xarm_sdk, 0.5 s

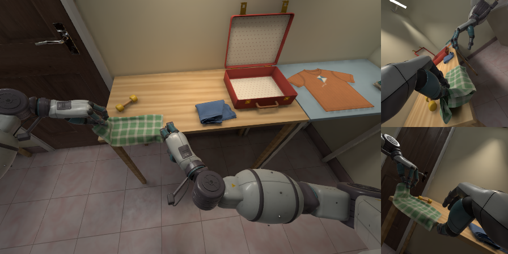R 528 49 72, 62 35 -70, 70 15 70, 55, tips 21 20 153, 30 96 154, 6 96 154. L 641 310 91, 23 -34 -91, -12 92 -37, 0, tips 19 -47 154, 30 -61 154, 3 -61 154. Base. Head -6 54. Camera 209 -8 599, 59 -6 -81, -10 -99 0
right.set_servo_cartesian([528.5, 48.6, 72.4, 135.2, -8.8, 110.9])
right.set_gripper_position(396)
right.move_thumb(21.2, 19.9, 152.7)
right.move_index(29.8, 95.5, 154.3)
right.move_middle(5.8, 96.1, 154.1)
left.set_servo_cartesian([641.2, 310.4, 90.6, -157.8, 9.7, -168.5])
left.set_gripper_position(0)
left.move_thumb(19.3, -46.9, 153.8)
left.move_index(30.5, -60.8, 154.4)
left.move_middle(3.1, -60.8, 154.5)
base.move(0.0, 0.0, 0.0)
head.move(-6.0, 54.0)

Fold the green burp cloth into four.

right.set_servo_cartesian([528.6, 48.6, 72.4, 135.2, -8.9, 110.9])
right.set_gripper_position(395)
right.move_thumb(21.1, 19.6, 152.6)
right.move_index(29.8, 95.3, 154.3)
right.move_middle(6.0, 96.5, 154.0)
left.set_servo_cartesian([641.2, 274.3, 118.8, -168.4, 11.5, -170.3])
left.move_thumb(25.6, -84.7, 137.2)
left.move_index(27.8, -36.8, 143.0)
left.move_middle(6.8, -49.2, 148.1)
